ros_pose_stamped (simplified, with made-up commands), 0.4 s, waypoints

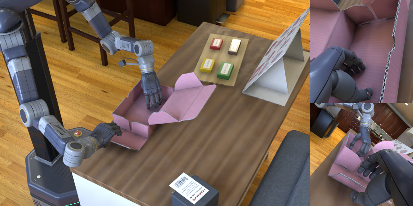R 522 -258 68, 2 50 -86, 2 86 51, 40, tips 15 20 125, 21 74 125, 4 75 125, -13 75 122, -27 77 109. L 531 31 18, 0 1 -100, -66 75 1, 40, tips 15 -19 125, 21 -74 125, 4 -75 125, -12 -75 122, -27 -77 109. Base. Camera 1286 -1171 1320, -38 63 -68, 87 48 -4
right_pose: {position: {x: 0.5222, y: -0.2584, z: 0.0677}, orientation: {x: 0.012, y: 0.965, z: 0.262, w: 0.005}}
right_gripper: {position: 0.0395}
right_thumb: {thumb_x: 0.0150, thumb_y: 0.0200, thumb_z: 0.1247}
right_index: {index_x: 0.0208, index_y: 0.0743, index_z: 0.1252}
right_middle: {middle_x: 0.0040, middle_y: 0.0747, middle_z: 0.1251}
right_ring: {ring_x: -0.0125, ring_y: 0.0752, ring_z: 0.1218}
right_little: {little_x: -0.0274, little_y: 0.0773, little_z: 0.1090}
left_pose: {position: {x: 0.5314, y: 0.0311, z: 0.0176}, orientation: {x: -0.353, y: 0.936, z: 0.004, w: 0.003}}
left_gripper: {position: 0.0400}
left_thumb: {thumb_x: 0.0151, thumb_y: -0.0194, thumb_z: 0.1248}
left_index: {index_x: 0.0211, index_y: -0.0740, index_z: 0.1253}
left_middle: {middle_x: 0.0036, middle_y: -0.0748, middle_z: 0.1251}
left_ring: {ring_x: -0.0124, ring_y: -0.0751, ring_z: 0.1219}
left_little: {little_x: -0.0273, little_y: -0.0766, little_z: 0.1092}
base: {forward: 0.0000, left: 0.0000, turn_left: 0.000}

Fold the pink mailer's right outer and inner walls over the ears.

right_pose: {position: {x: 0.5234, y: -0.2036, z: 0.0806}, orientation: {x: 0.013, y: 0.964, z: 0.265, w: 0.005}}
right_gripper: {position: 0.0391}
right_thumb: {thumb_x: 0.0151, thumb_y: 0.0196, thumb_z: 0.1247}
right_index: {index_x: 0.0208, index_y: 0.0744, index_z: 0.1256}
right_middle: {middle_x: 0.0040, middle_y: 0.0747, middle_z: 0.1255}
right_ring: {ring_x: -0.0125, ring_y: 0.0758, ring_z: 0.1217}
right_little: {little_x: -0.0274, little_y: 0.0772, little_z: 0.1090}
left_pose: {position: {x: 0.5303, y: 0.0317, z: 0.0006}, orientation: {x: -0.347, y: 0.938, z: 0.006, w: 0.000}}
left_gripper: {position: 0.0417}
left_thumb: {thumb_x: 0.0171, thumb_y: -0.0224, thumb_z: 0.1238}
left_index: {index_x: 0.0213, index_y: -0.0826, index_z: 0.1263}
left_little: {little_x: -0.0274, little_y: -0.0767, little_z: 0.1092}
base: {forward: -0.0003, left: 0.0000, turn_left: 0.000}
